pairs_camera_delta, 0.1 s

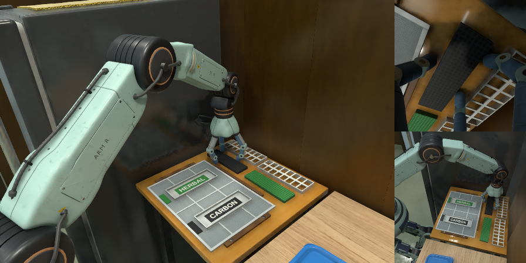R 95 80 961, 8 88 46, 80 -34 51, 71, tips 0 -44 146, 37 21 146, -37 21 146. Base. Camera 1332, -7 -89 -46

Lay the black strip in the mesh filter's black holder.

position x=+0 y=+5 z=+3 rotation rx=-0.2 ry=-0.1 rz=+0.2 grip=+1 thumb thumb_x=+0 thumb_y=+0 thumb_z=+0 index index_x=+0 index_y=+1 index_z=+0 middle middle_x=+0 middle_y=+1 middle_z=+0 | base forward=+0 left=+0 turn_left=+0.0
